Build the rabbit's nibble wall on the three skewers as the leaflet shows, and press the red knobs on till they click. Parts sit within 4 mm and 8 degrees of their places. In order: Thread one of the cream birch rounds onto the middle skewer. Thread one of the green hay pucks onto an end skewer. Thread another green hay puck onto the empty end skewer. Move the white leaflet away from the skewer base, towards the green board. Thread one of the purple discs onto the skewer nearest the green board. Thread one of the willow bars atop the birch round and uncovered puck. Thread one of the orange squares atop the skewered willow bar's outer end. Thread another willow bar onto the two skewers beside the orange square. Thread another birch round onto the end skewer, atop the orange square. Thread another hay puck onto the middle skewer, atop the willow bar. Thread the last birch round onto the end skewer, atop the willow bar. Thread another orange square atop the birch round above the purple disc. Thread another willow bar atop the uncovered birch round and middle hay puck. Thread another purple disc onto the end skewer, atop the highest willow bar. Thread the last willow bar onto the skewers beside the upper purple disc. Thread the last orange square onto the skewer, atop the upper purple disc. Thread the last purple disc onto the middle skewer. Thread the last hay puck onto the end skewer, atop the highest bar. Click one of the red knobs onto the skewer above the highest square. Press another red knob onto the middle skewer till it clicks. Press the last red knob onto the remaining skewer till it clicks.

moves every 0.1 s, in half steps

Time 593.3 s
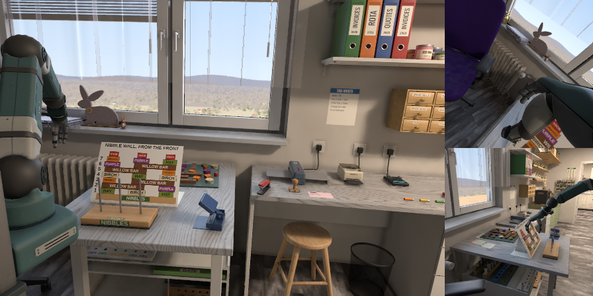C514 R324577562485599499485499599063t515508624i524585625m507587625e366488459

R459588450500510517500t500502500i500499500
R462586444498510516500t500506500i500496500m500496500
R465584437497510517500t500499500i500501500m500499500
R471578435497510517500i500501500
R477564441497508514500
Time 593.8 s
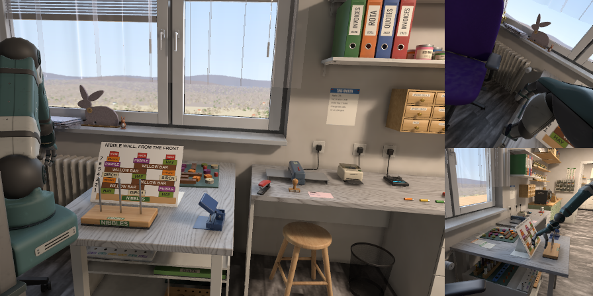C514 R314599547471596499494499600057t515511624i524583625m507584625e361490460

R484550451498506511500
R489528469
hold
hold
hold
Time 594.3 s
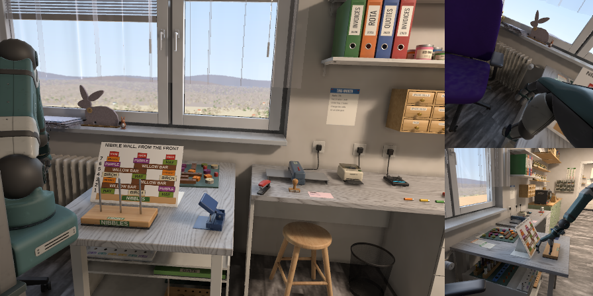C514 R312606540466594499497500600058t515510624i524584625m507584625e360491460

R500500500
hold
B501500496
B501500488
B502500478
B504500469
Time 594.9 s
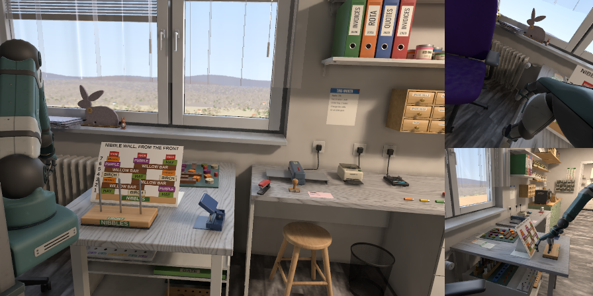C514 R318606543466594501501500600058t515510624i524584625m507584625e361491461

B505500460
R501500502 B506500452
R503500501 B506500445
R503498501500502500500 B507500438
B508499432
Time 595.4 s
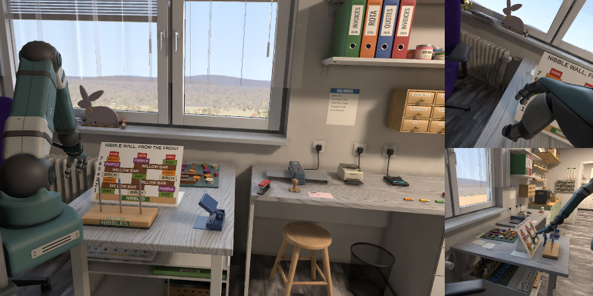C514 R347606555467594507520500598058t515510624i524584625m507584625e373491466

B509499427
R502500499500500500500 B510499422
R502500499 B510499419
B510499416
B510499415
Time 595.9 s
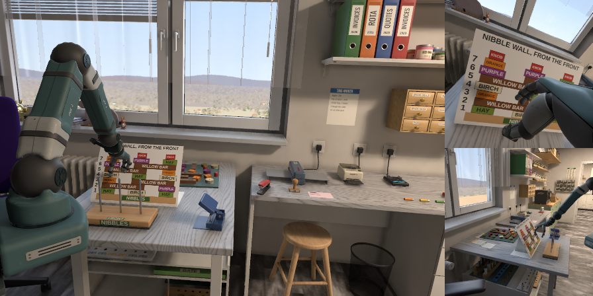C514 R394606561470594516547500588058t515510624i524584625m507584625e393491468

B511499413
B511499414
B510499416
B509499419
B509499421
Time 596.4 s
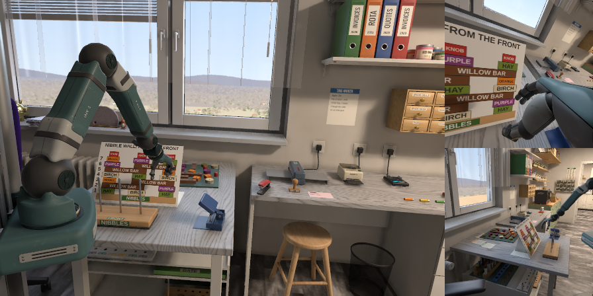C514 R442606553476594525572500570058t515510624i524584625m507584625e414491464

B509499425
B509499431
R500500500 B508499438
B507500444
R500500500 B506500451
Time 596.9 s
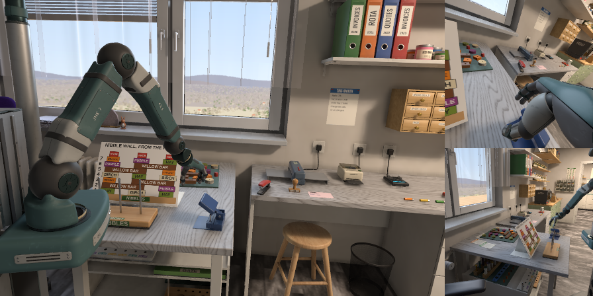C514 R477606537482594529586500551058t515510624i524584625m507584625e429491457

B505500459
B504500467
R498500501 B502500476
B501500485
R498498501
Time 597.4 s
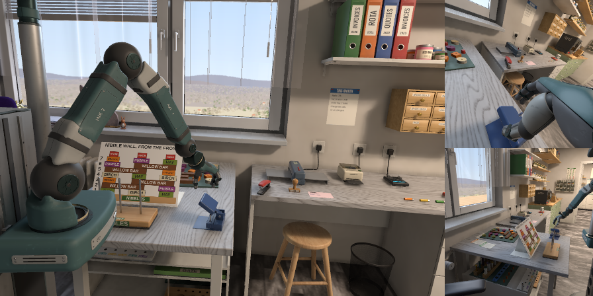C514 R489606529485594531590500543058t515510624i524584625m507584625e435491453

hold
hold
hold
B503500503
B512500513
B525501526
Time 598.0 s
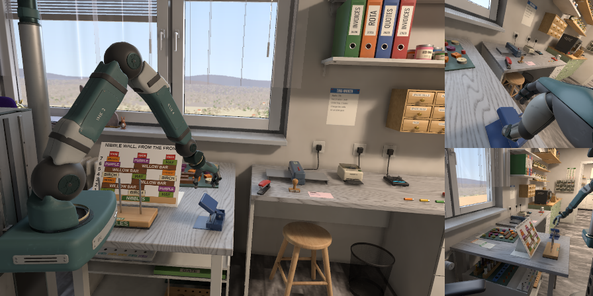C514 R489605530485594531590500544058t515510624i524584625m507584625e436491453

R501502502 B538501540
B549502550
B557503560
R499500503 B563504567
R499500503500500500500 B566504569
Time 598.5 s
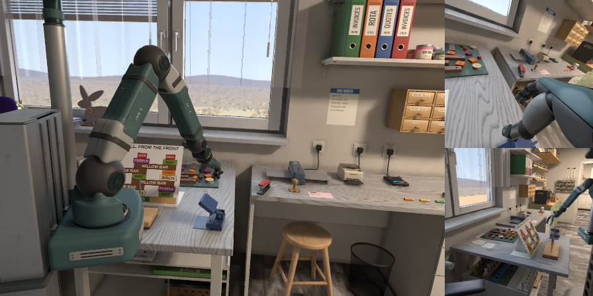C514 R491606551479594528580500560058t515510624i524584625m507584625e454491465

R498500501 B567504569
B565504567
B561504563
B554503555
B544502544
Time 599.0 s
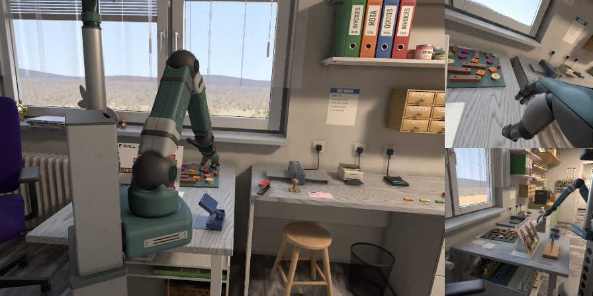C514 R489606576473594522563500577058t515510624i524584625m507584625e472491484

B532501532
R499498498 B520501520
R501498497
hold
hold
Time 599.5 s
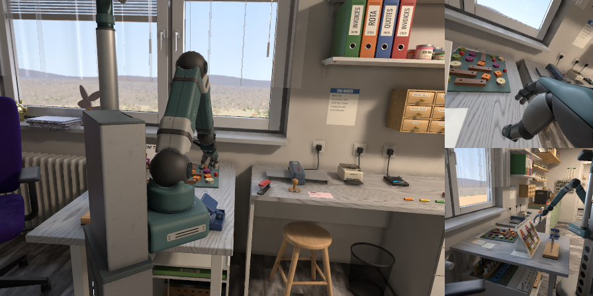C514 R488606583472594520558500581058t515510624i524584625m507584625e477491491

hold
hold
R501496519
R504494541
R507506570500498500500
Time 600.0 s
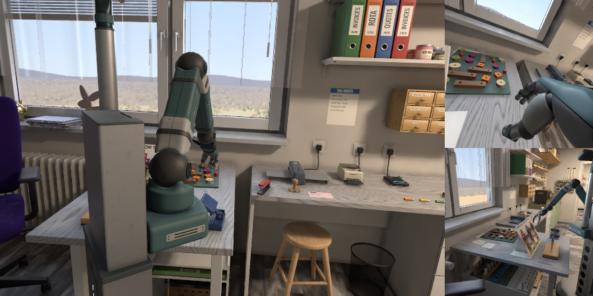C514 R488605587472594520558500581058t515510624i524584625m507584625e477492493

R507522589
R509534598500498500500
R510538600
R509542598502498499500
R509544598
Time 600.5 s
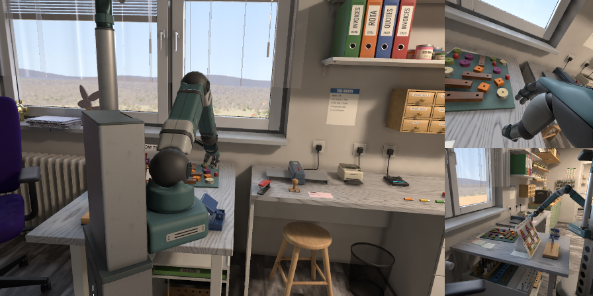C514 R490613612472594519557501582058t515510624i524584625m507584625e479508510

R509546595
R508550594502500499500
R507554592502498499500
R507554589
R508550572
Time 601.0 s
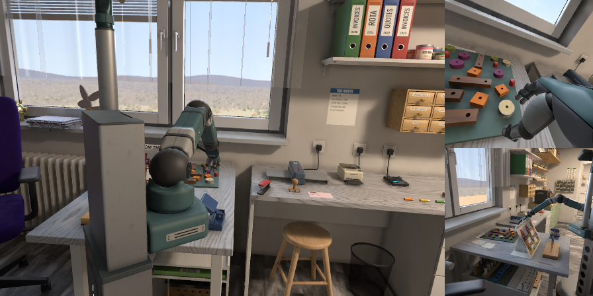C514 R491626636472594518555501583058t515510624i524584625m507584625e481534524

R506542552
R503530529
R503522515
R502512506
hold
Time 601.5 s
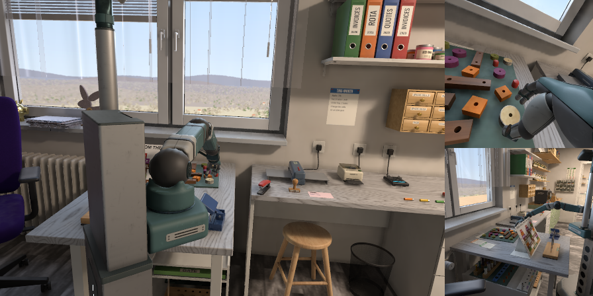C514 R492634644471594519555500583058t515510624i524584625m507584625e481549528

hold
R500500500500500500500
hold
hold
hold
R497520502t500505500i500495500m500495500
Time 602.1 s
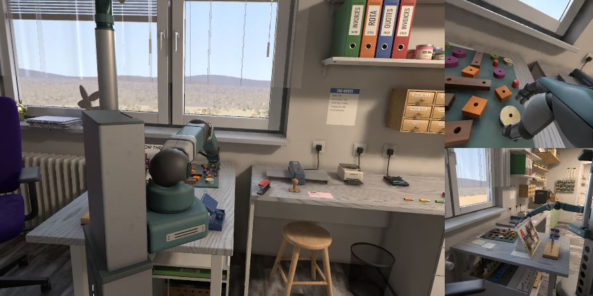C514 R492634644471594519555500583058t515510624i524584625m507584625e481549528

R494540506
R496542505i500495500m500495500
R498528501t500504500i500495500m500495500
R500512500t500504500i500495500m500495500
R500504500t500504500i500495500m500495500
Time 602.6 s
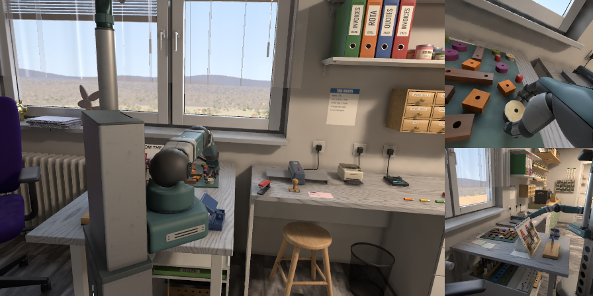C514 R491641645471594519555500584044t515517625i524576625m507576625e481557529

Rt500504500i500495500m500495500
Rt500504500i500495500m500498500
Rt500503499i500499499
R500498500t500510498i500497499m500496498
R500492500t501516497i499494499m499493498
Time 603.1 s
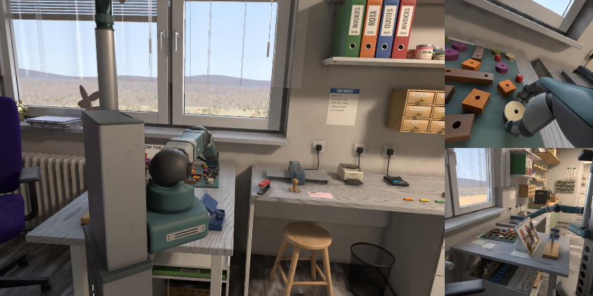C514 R491641645471594519555500583039t515519624i524573625m507573625e481557529

R500484500t501517497i499492499m499492498
R500468500t501517497i499491499m500490498
R500448500i499491498m500490497
R499420498
R498400497
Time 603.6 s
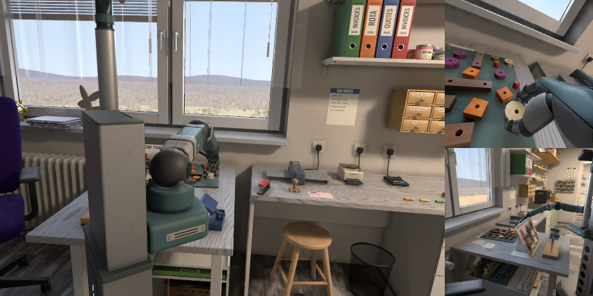C514 R491631645471594519555500583037t515520624i524571625m506573625e481548528

R493388493500498500500
R488390489
R480390485500496500500
R471396479
R461400471498494501500
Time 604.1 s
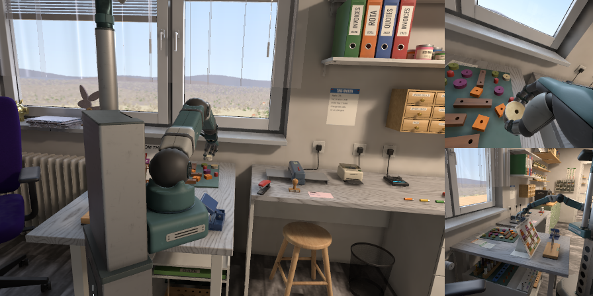C514 R487603641471594519554499584037t515520624i524571625m506572625e478527522

R453406462497494499500
R444414456499492498500
R437422451500492500500
R432434442498490501500
R429442437497490499500
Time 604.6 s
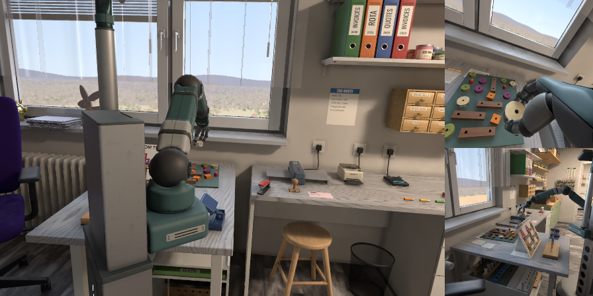C514 R473581629470594517548499588037t515520624i524571625m506572625e472507509

R423450433497488499500
R423460429500488500500
R421468426500486500500
R421474423498486501500
R422482420497486499500
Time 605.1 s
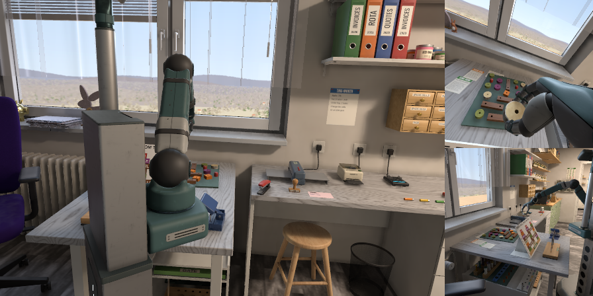C514 R454571611468594514538499593037t515520624i524571625m506572625e466492493

R423488419498486501500
R424494416498484501500
R424498413498484501500
R426502412498484501500
R428506411498484501500
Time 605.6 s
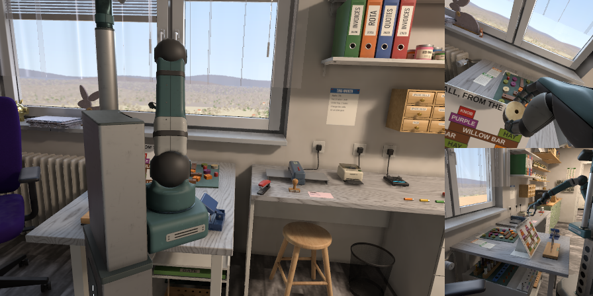C514 R436570589467594509526499597037t515520624i524571625m506572625e462483477

R431512409497482499500
R431516409499482498500
R433518408500482500500
R434522407498482501500
R439526406498482501500
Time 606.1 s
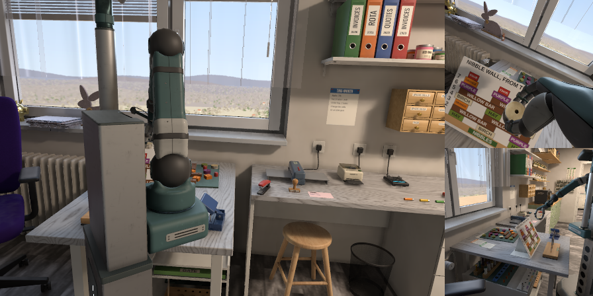C514 R420574565466594504510499599037t515520624i524571625m506572625e462479463

R442530407498480501500
R443534406500480500500
R446540406498480501500
R449546407498480501500
R453552413497480499500
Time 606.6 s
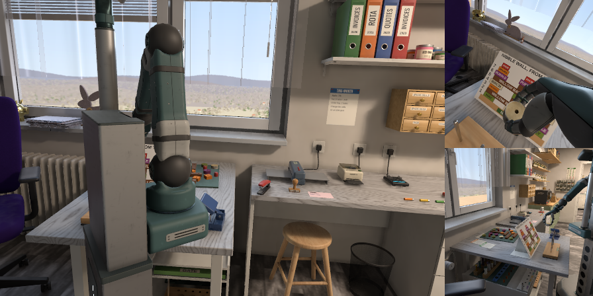C514 R407583542466594498493500600037t515520624i524571625m506572625e462478455

R462550429500482500500
R472544449500488500500
R483534468498492501500
R492524484
R496512493
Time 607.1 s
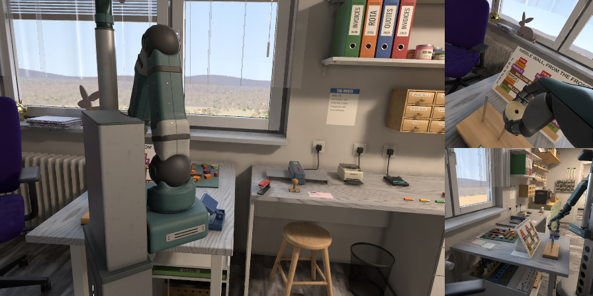C514 R402593530466594494483500599037t515520624i524571625m506572625e459478457

R496504498
hold
hold
hold
R500506500502496499500
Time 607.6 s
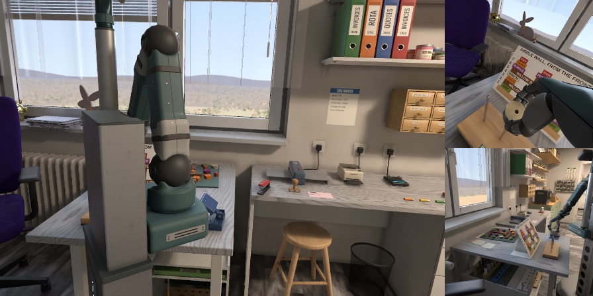C514 R401594530466594494483500599037t515520624i524571625m506572625e459478458

R500512500503494498500
R500514500502496496500
R500512500502498499500
R500512500
R502512499
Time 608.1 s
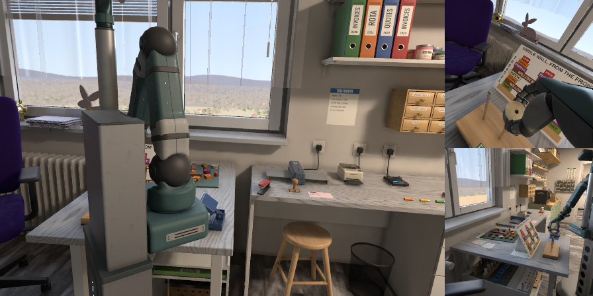C514 R401597530468595495480498598037t515520624i524571625m506572625e457479460

R500514500
R500514500
R500508500
hold
hold
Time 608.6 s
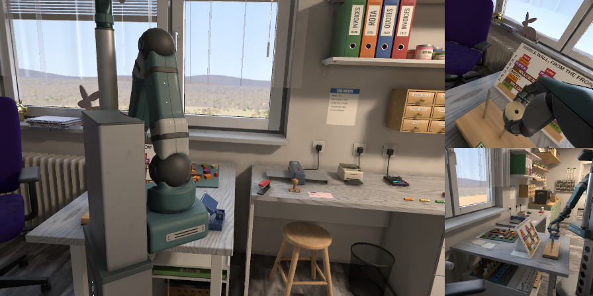C514 R401599530468595495480498598037t515520624i524571625m506572625e456480462

R500514500499504503500
R502532499499506506500
R502554499499506506500
R500570500
R500578500
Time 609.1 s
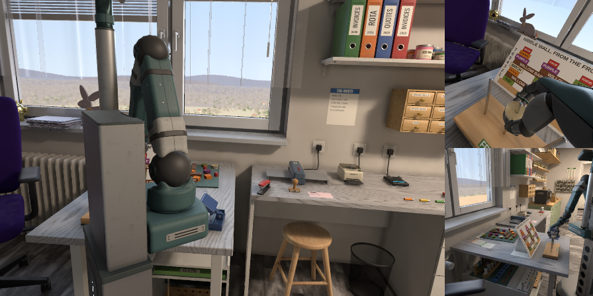C514 R401612530465594496484499599037t515520624i524571625m506572625e450483471

R500580500
R500580500
R500578500
R500566500t500518496m501492498
R500552500
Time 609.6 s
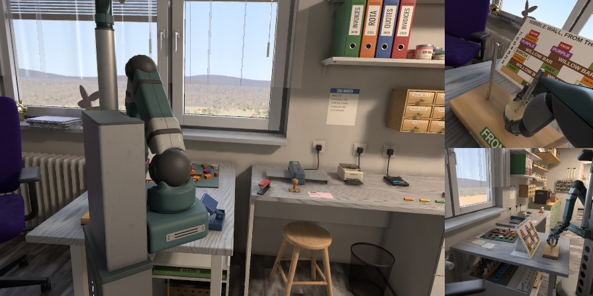C514 R401631530465594496484499599037t515520624i524571625m507572625e438496489

R500536500
R500524500
R500514500
R500508500
hold
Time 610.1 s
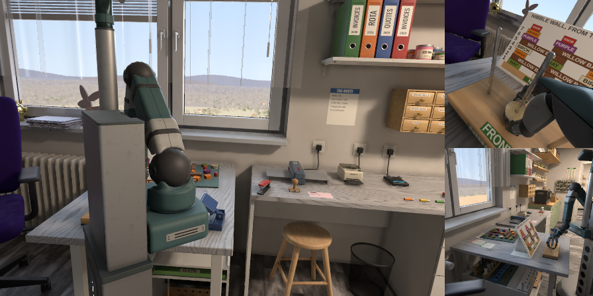C514 R401635530465593496484498599037t514520624i524571625m507573625e435501494

Rt503518496
hold
hold
Rt501509498i499496499m500496499
R500500500t499500500i500499500m500499500
R500498500t500498500i500502500m500502500
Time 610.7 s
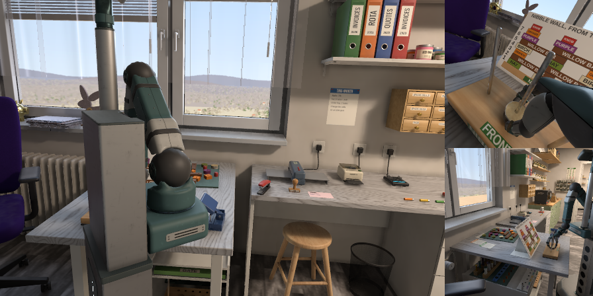C514 R401635530465594496484498599039t515518624i524572625m507573625e435501494

R500496500t500496500i500504500m500504500
R500490500t500492500i500510500m500509500
R500482500
R503468501t500496500m499505500
R504452502
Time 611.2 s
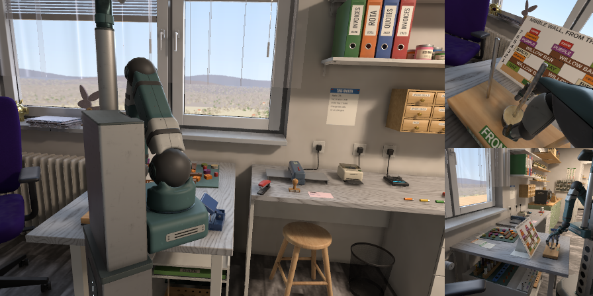C514 R401630530465594496484498599056t514511624i524582625m507582625e437497491

R509428503501500497500t501500500
R517408508501500494500
R531400513500500490500
R541404518501498487500
R553414525502498484500
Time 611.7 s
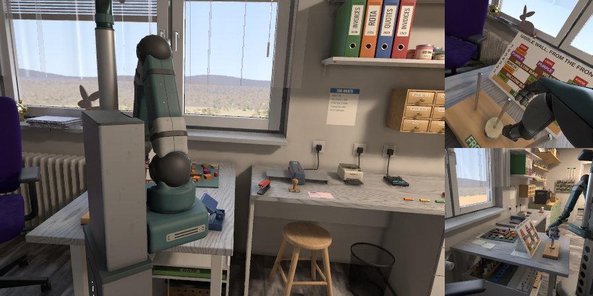C514 R408607533472596497483498599056t515511624i524582625m506582625e452483471

R563422529502498482500
R575434532503496479500
R583444533503494476500
R590458533505492475500
R596466534506492474500
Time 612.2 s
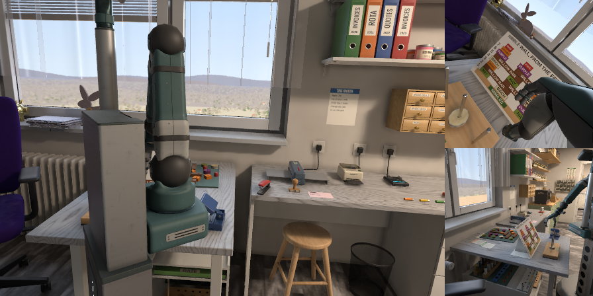C514 R429593541491600499478499598056t515511624i524582625m506582625e463478456

R601478531505492472500
R604486529505492472500
R606494527507490471500
R609500525508490473500
R610508520508492473500
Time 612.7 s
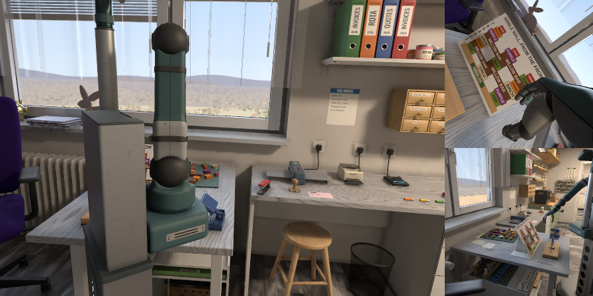C514 R455590547514599505471499596056t515511624i524582625m506582625e467478454

R609514515508494473500
R610522512508494473500
R606532510508496473500
R602544508509496474500
R595554505508498476500
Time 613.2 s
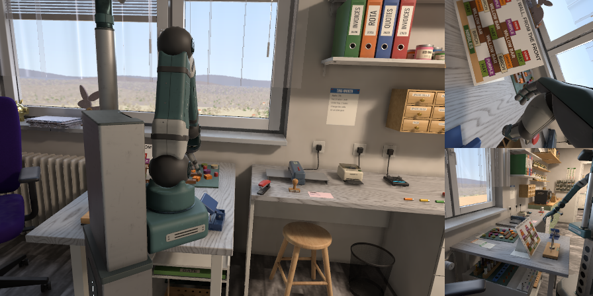C514 R481597550535593513466500594056t515511624i524582625m506582625e469479461

R573558501505500482500
R548554499504500488500
R525536498
hold
hold
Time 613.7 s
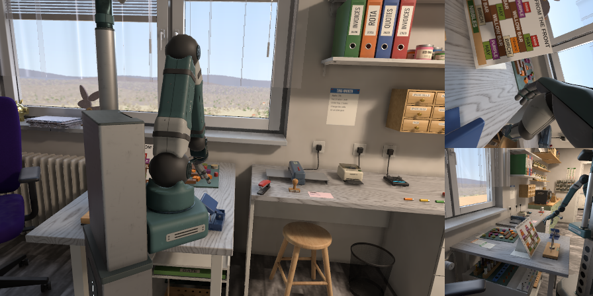C514 R489606550541590515466500594056t515511624i524582625m506582625e473482472

hold
hold
hold
B500500497
B500500490
B500500479
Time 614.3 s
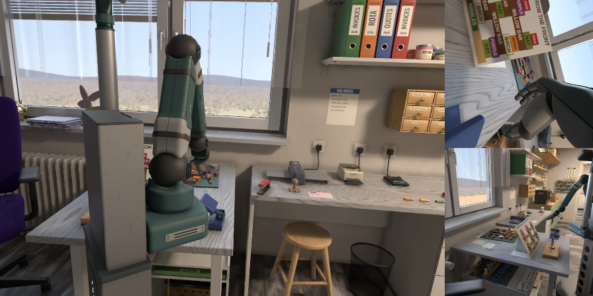C514 R491606550541590514468500595056t515511624i524582625m506582625e473482472

R503500501 B500500468
B500500457
B501500448
B501500439
R502500499 B501500431
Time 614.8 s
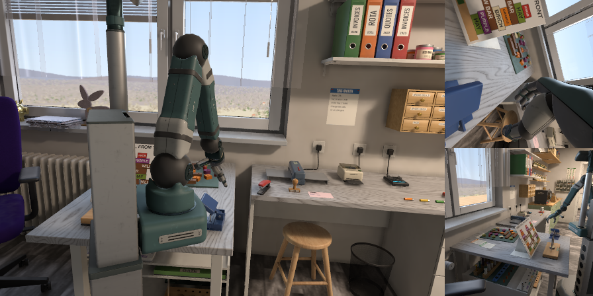C514 R511606542543590506485500599056t515511624i524582625m506582625e478482468

B500500425
B500500421
B501500419
B501500418
R502500499 B501500417
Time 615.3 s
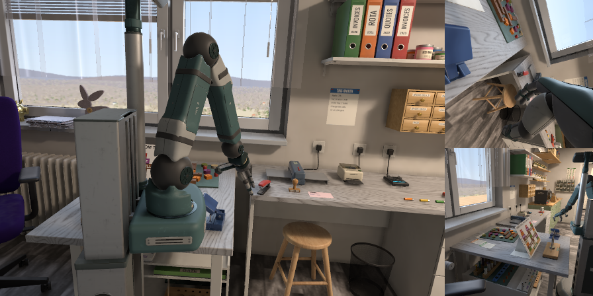C514 R536606524544590495511500599056t515511624i524582625m506582625e486482460

B501500418
B501500422
B501501427
B501501433
B502501440
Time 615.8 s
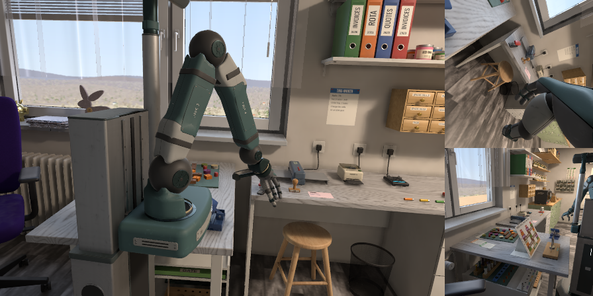C514 R557606496540590483540500592056t515511624i524582625m506582625e491482451

R500500500 B501501450
B501501459
B501501470
B501501481
R500500500
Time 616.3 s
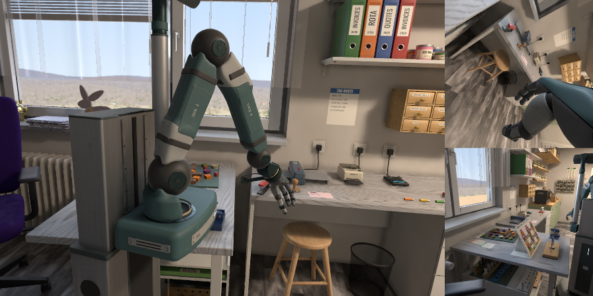C514 R564606484538590478550500587056t515511624i524582625m506582625e493482446

R498500501
hold
hold
hold
hold
B500500500
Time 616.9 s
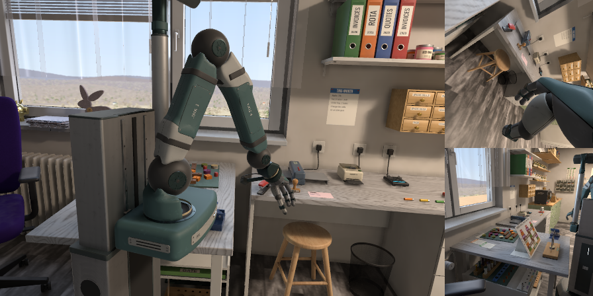C514 R564606484538590478550500587056t515511624i524582625m506582625e493482446

B501500500
B503500500
B504500499
B506500498
B507500497
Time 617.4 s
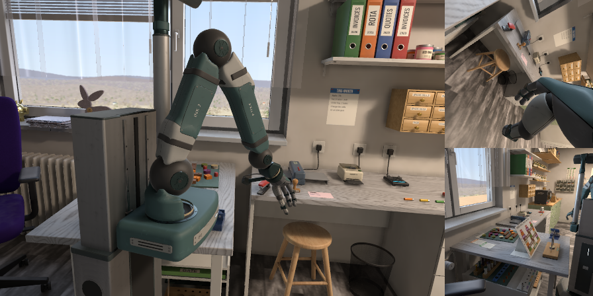C514 R565606484538590478550500587056t515511624i524582625m506582625e495482446

B508500497
B509500497
B510500498
B510500497
B510500497
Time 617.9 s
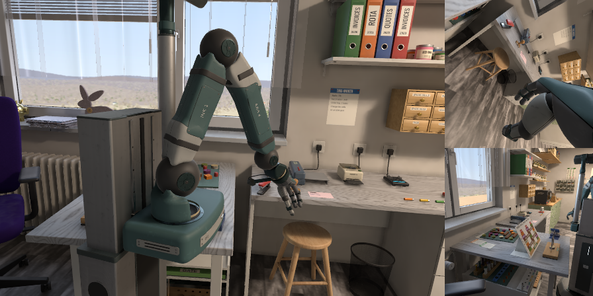C514 R570606482538590478550500587056t515511624i524582625m506582625e499482444

B511500498
B511500498
B511500498
B510500498
B510500498
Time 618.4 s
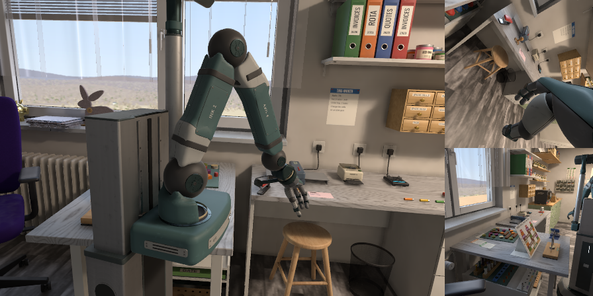C514 R575606480538590478550500586056t515511624i524582625m506582625e504482442

B509500498
B508500499
B506500499
B505500500
B504500501
